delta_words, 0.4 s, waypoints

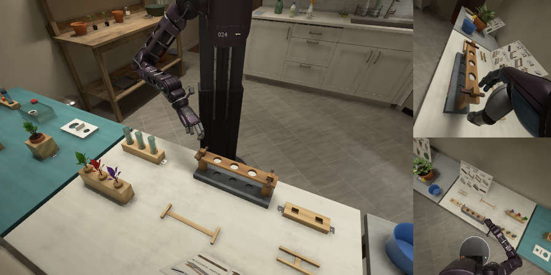R -46 535 638, 10 99 -4, 59 -9 -80, 50, tips 12 8 104, 20 70 105, 5 70 105, -8 34 55, -18 33 49. Base. Camera 724, 0 66 75, 100 0 0

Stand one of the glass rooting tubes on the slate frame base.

R left 39 up 7 away 14 tipaway 4 cw 25 tipright 6t500500500i500500500m500500500r500500499l501499500 B500500500
